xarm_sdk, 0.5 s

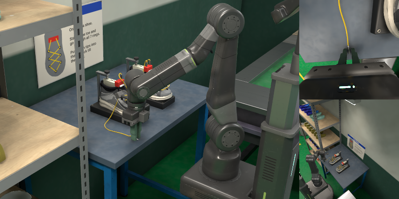R 321 211 13, 0 0 -100, 0 -100 0, 14. Base. Camera -530 1361 859, 51 -74 -44, -82 -58 3
arm.set_servo_cartesian([321.2, 210.9, 13.5, -179.8, -0.1, 0.3])
arm.set_gripper_position(108)
base.move(0.0, 0.0, 0.0)

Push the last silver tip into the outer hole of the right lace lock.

arm.set_servo_cartesian([342.0, 210.8, 11.4, -179.8, -0.1, 0.3])
base.move(0.1, 0.0, 0.0)
